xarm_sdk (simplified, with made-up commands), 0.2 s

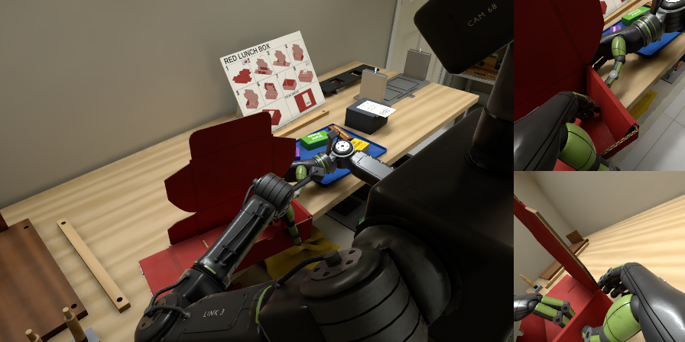R 488 -126 853, -29 91 -30, 95 31 1, 59, tips 15 9 124, 21 83 125, 4 84 125, -12 84 122, -28 87 109. L 392 -61 839, -21 -26 -94, -93 36 10, 88, tips 14 5 125, 20 -97 125, 4 -98 125, -12 -98 122, -28 -97 106. Base. Camera -58 435 1482, 61 -54 -58, -68 -73 -3
right.set_servo_cartesian([488.1, -126.1, 853.4, 177.4, -72.3, 110.7])
right.set_gripper_position(524)
right.move_thumb(14.6, 9.3, 124.0)
right.move_index(21.4, 82.6, 125.4)
right.move_middle(4.0, 84.4, 124.9)
right.move_ring(-12.1, 84.4, 121.8)
right.move_little(-27.8, 86.6, 109.2)
left.set_servo_cartesian([392.4, -60.7, 839.4, 173.7, -18.2, -109.3])
left.set_gripper_position(775)
left.move_thumb(14.1, 5.1, 124.6)
left.move_index(20.3, -97.2, 125.2)
left.move_middle(3.5, -97.6, 125.1)
left.move_ring(-12.3, -97.9, 121.9)
left.move_little(-27.9, -97.0, 106.2)
base.move(0.0, 0.0, 0.0)

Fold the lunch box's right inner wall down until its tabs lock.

right.set_servo_cartesian([488.1, -125.4, 853.5, 177.4, -72.3, 110.8])
right.set_gripper_position(519)
right.move_thumb(14.7, 9.5, 124.0)
right.move_index(21.4, 82.1, 126.2)
right.move_middle(4.0, 83.6, 125.1)
right.move_ring(-11.6, 84.6, 121.8)
right.move_little(-28.5, 85.9, 109.5)
left.set_servo_cartesian([391.0, -62.9, 837.3, 173.5, -18.1, -109.2])
left.set_gripper_position(748)
left.move_thumb(14.3, 2.1, 125.4)
left.move_index(20.7, -96.8, 125.8)
left.move_middle(3.6, -97.8, 125.1)
left.move_ring(-12.2, -97.9, 122.0)
left.move_little(-28.2, -98.9, 105.7)
base.move(-0.1, -0.2, 0.0)
